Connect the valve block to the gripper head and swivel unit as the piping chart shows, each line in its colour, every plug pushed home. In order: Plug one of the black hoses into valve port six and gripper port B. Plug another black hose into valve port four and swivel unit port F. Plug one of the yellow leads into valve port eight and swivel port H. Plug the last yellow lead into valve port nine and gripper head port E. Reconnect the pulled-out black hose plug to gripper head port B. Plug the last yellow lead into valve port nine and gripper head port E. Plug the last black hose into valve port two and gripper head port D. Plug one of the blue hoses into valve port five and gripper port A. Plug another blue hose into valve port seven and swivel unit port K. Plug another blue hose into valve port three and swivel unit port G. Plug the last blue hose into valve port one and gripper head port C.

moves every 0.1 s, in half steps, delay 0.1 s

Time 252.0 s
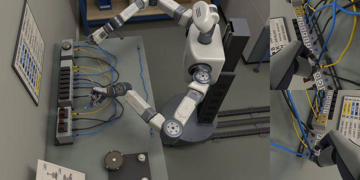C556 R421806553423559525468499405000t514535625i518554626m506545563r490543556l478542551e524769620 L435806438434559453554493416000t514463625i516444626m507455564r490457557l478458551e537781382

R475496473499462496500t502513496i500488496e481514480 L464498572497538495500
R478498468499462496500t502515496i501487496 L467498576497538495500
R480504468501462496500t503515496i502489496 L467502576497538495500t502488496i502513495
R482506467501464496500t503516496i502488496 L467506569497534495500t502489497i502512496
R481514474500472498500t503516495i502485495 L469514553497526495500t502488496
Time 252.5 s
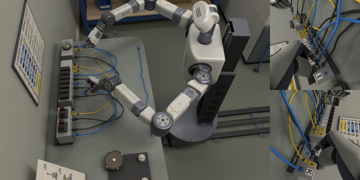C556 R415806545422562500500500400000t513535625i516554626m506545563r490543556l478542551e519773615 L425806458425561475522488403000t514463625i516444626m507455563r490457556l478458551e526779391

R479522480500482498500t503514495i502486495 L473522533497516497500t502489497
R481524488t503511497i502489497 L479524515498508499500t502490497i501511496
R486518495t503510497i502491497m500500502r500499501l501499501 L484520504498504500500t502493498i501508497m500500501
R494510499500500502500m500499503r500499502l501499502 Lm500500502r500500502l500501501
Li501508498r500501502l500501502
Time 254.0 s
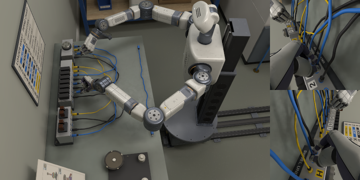C556 R408816539422563494508500400000t514535625i517554626m506544566r490542558l478541553e513784605 L417815465425563482510484402000t515464625i516444627m507456566r490458559l478459553e517782399

R493500504 L494500493
R493498504500502500500 L494500493
R495500503 L494500493
R497500503499500506500e501500504 L497502497499502506500
R496502501499498513500e507504511 L498502499499502513500
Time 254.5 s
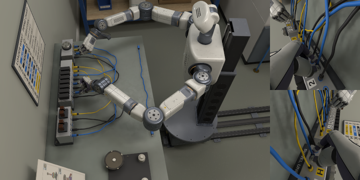C556 R406816540422563494507500400000t514535625i517554626m506544566r490542558l478541553e512785604 L415816463424563482510484402000t515464625i516444627m507456566r490458559l478459553e517783400

R498504500499498523500 L500504500497502523500e515508484
R500506498499496529500 L498506500497504530500
R500506498497496531500t501512497i501489497r500500501 L500506500498504533500
R500508500495496532500t501513497i501488496r499500500 L500510500498504533500t501491498i502509497m500500501r500500501l501500501
R500506500497496530500t502514496i502487496m500501498r500500499l500500499 L500506500497504530500t501492498
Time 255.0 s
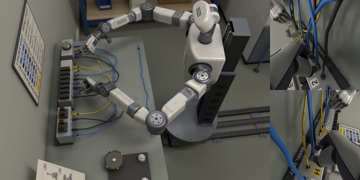C556 R406816539411544491510500401000t514534626i516553626m506544566r490542559l478541553e515789608 L415816464411543483511485402000t515464625i516444626m507456566r490458559l478459553e521786396

R499506502497498523500t502516495i502487495r500501498 L500504500497504521500
Rt502518495i502486495m500501498r500501498 L500502500499502513500i501508498
R498500499499500506500t502518494m500500498l500501499
R498498499
R496500499500500500500r500500499
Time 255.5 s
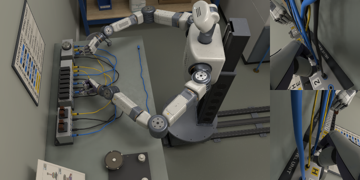C556 R406816540405531489511500401000t514535626i516554626m506545563r490543557l478542552e518798610 L415816464406531484511485402000t515464625i517444627m507456567r490458560l479459554e523792394

hold
hold
hold
L496500501
R495500497 L494500501
R491500496 L492502500t501490498i501509497
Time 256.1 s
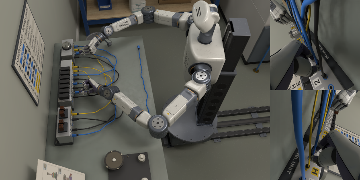C556 R406816540406531489511500401000t514535625i516554626m506545563r490543556l478542551e517798610 L415816464406531484511485402000t515464625i517444627m507456567r490458560l479459554e523792394

R489500496 L489502498t501489497i501511496m500500499r500500499l500500499
R485502497 L485502497t501488496i501512496m500499498
R483502498 L483504496t501487496i502513496r499499498l500499498
R483504498 L483504496t501486495i502514495m500499498r499499498
R481502498 L483504496t501485495i503516494m500500498r500499498
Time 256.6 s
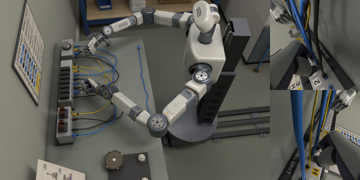C556 R405816539406531489512500401000t515535625i516554626m506545563r490543556l478542551e517799608 L414816464406531485511485402000t515463625i516444627m507455565r490458558l478459553e522791395

R477504497 L478506495l500500499
R475504498 L476508493
R473504498 L476508493t500485495r500500499
R477506497 L475508491
R479506499 L481508496
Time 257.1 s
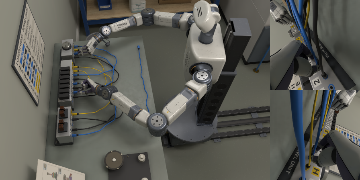C556 R403816539406531489512500401000t515535625i516553626m506545563r490543556l478542551e516800606 L412816464406531485511485402000t516464625i518445626m507455563r490457556l478459551e521791396

R481506498 L485508495
R485504499 L489506496
R489504498 L491506498
R494502499 L496504499
R496502499 L500504500
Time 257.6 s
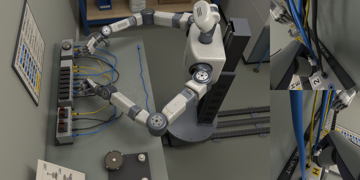C556 R403816539406531489512500401000t515535625i516553626m506545563r490543556l478542551e516800607 L412816464406531485511485402000t515464625i518445626m507455563r490457556l478459551e521791396

R496502499
hold
Lt501488497i500511496
Lt501489497i500510497
L498502500t501491498i500508498r500500501
R498502499t501512496i502491496m500500502r500499502l501499501 L500502500t501495498i500504498m500500503r500501502l500501501
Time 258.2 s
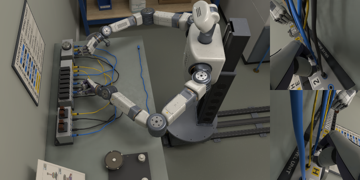C556 R403816539405531489511500401000t515535625i516553626m506545563r490543556l478542551e516799607 L413816464406531484511485402000t514464625i516445627m507455563r490457556l478459551e522791395

R500500500t501503498i500502499m500499507r500498506l501499503 L500500502t501501499i500497499m500501507r500502506l501501503
R500496500t500496499i499509499m500500508r500498505l501497506 L502496501t501505499i499492499m500501509r500501505l501503506
R502488500t500495499i499509499m500500505r500499507l501498506 L504488501t501505499i499491498m500501508r500503505l501501507
R508474498t500495500i499509500m500500502 L506476501i499491499m500500502r500502503
R513466501i499504500m500500502r500499503l500500502 L511466502i499493499m500500502r500501503
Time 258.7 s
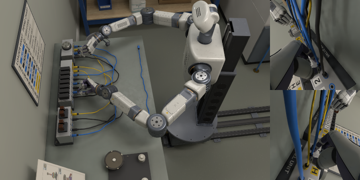C556 R404815539406531489512500401007t515531624i516562625m506544571r490540564l479539558e516799608 L413814464406531484511485402006t515469624i515438625m507457573r490461563l479461558e522791395

R524456505t500499500m500500502r500500501l500500502e509460529 L523456503i500498500l500500501
R536452504i500499500m500500502r500500501l500500501e515448538 L536450504i500501501r500499501e514476482
R536456504m500500502e517450535 L536456504i500502501r500499501
R527468502 L528466504
R513486501m500500501 L513486501
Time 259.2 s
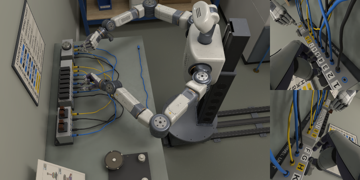C556 R411804540405531489511500401009t515530624i515564625m506544574r490540566l479539560e519788615 L420804465406530484511485402009t515471624i515436625m507457574r490460566l479461560e525786392

hold
R500500500
hold
hold
hold
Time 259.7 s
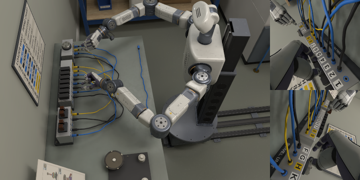C556 R412803540406531489511500401009t515530624i515564625m506544574r490540566l479539560e520786616 L421802465406531484511485402009t515471624i515436625m507457574r490460566l479461560e525785391

R505500505499502496500 L503498497501498496500
R512498509498506490500 L508496492504494491500
R525492519498512482500 L516492482507490486500
R533490525496516476500 L521492475509486479500
R538488532495520472500 L524492470513484476500
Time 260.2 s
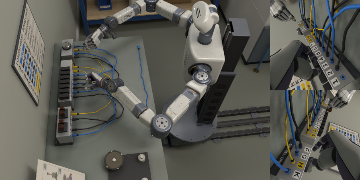C556 R415802543408539494506498400009t515530624i515564625m506544574r490540566l479539560e521780619 L423802462410538481515487402009t515471624i515436625m507457574r490460566l479461560e526784390

R539492534493522471500e528414516 L524490470515482476500
R541490535491526471500 L526490469515482476500
R541492535492528473500 L525492467515480478500
R541492533493530477500 L525494467514478480500
R540496532491532480500 L524494470513474485500
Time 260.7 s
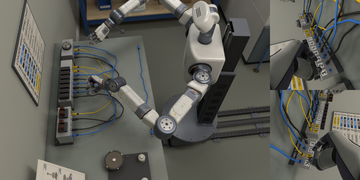C556 R426801552420559509483493402009t515530624i515564625m506544574r490540566l479539560e529759623 L430801454423558474529495404009t515471624i515436625m507457574r490460566l479461560e530781387

R540498532490534484500 L522496472512474489500
R538500532491534488500e523498519 L522500472512472491500
R536502529494536491500 L522502472509470494500
R535504525496536493500 L523504474508470498500
R532504523497538497500 L521504476506470501500
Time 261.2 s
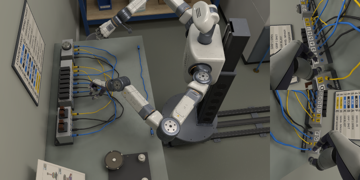C556 R437801561433569527454490412009t515530624i515564625m506544574r490540566l479539560e535757628 L437800446436568463552501414009t515471624i515436625m507457574r490460566l479461560e534781384

R530504524498538499500 L520504479504470501500
R528504522500538502500 L518504479502470501500e500496500
R527506520502538501500 L516506482501468504500e498494500
R527504518502538501500 L516504482499468504500
R525504519505538503500 L517506484497468505500
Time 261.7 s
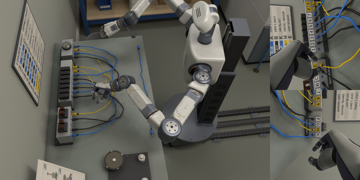C556 R445802568445569547427489432009t515530624i515564625m506544574r490540566l479539560e536758629 L442802440447568449573506432009t515471624i515436625m507457574r490460566l479461560e535781383

R523506517507538503500 L515506484497468505500
R523506517507538503500e477486473 L514506482495468505500
R523506517507536503500e476486469 L515504484495468505500
R523504517509536502500e473488465 L515504484493468504500
R520506516511536502500e471490464 L513504485493468504500
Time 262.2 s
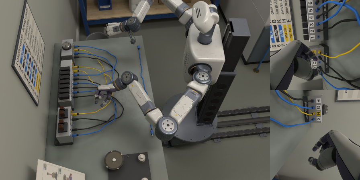C556 R452803573462565566409489459009t515530624i515564625m506544574r490540566l479539560e531756624 L447803435461564434589508455009t515471624i515436625m507457574r490460566l479461560e532781386

R518506516511538502500e470490462 L511506485493468504500
R518506516510538500500 L511506485493468504500
R518504516510538500500 L511506485490468502500
R518504516510534500500 L509504488490470502500
R518504514510532498500 L509504488490472502500
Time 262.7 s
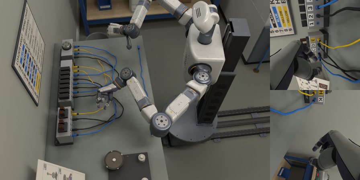C556 R457804578486558580401490490009t515530624i515564625m506544574r490540566l479539560e524754615 L450804430480558421598509481009t515471624i515436625m507457574r490460566l479461560e525782391

R513504511508524498500 L508504490494478501500
R508502506506516499500 L504502493496486501500
R503502505504510499500
L502500500498498499500
R500500500
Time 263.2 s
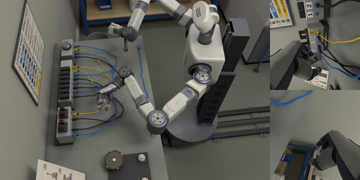C556 R460804581500554584401491506009t515530624i515564625m506544574r490540566l479539560e520755610 L452804428490554417599509494009t515471624i515436625m507457574r490460566l479461560e521782395

L500500500500500500500
B499500500
B492498504
B480496510
B465494517
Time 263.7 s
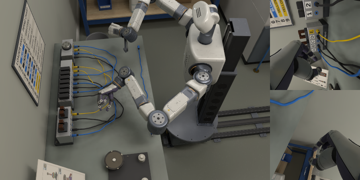C556 R461805580500554584400492505009t515530624i515564625m506544574r490540566l479539560e521755609 L454805427491554417600509495009t515471624i515436625m507457574r490460566l479461560e523782395

L508494500 B453493523
B443492528
B438492530
B438493530
B441495529
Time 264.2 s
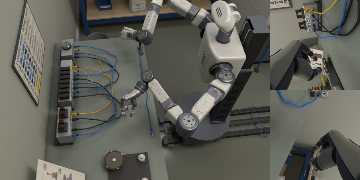C556 R483804570492554584400491496009t515530624i515564625m506544574r490540566l479539560e537755605 L490804417499554416600509504009t515471624i515436625m507457574r490460566l479461560e557782391

B449497525
R498502499 B460498520
B474499513
B488500506
hold
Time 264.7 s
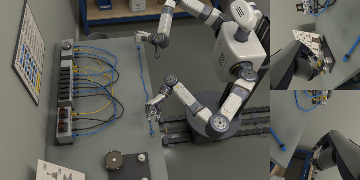C556 R501804561486554583401491489009t515530624i515564625m506544574r490540566l479539560e554755600 L519804410504554416599509511009t515471624i515436625m507457574r490460566l479461560e591782389

hold
hold
hold
hold
hold
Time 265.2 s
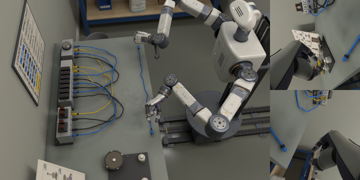C556 R501804561486554583401491489009t515530624i515564625m506544574r490540566l479539560e554755600 L518804410505554416599509511009t515471624i515436625m507457574r490460566l479461560e592782389

hold
R500518498i500501500 L498518500
R499538496500502500500 L498538500
R497564495 L494564501
R497580495500504500500 L492580500
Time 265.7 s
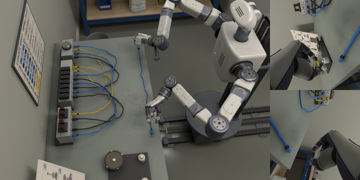C556 R501809560486554583401491490010t515530624i515564625m506544574r490540566l479539560e554757599 L518809410505554416599509511009t515471624i515436625m507457574r490460566l479461560e592784389

R497582497e483540479 L494584501
R499572496500502500500 L496574501
R500556498 L500558500e497516505
R502542500 L500540500e499508502
R500526500 L500524500
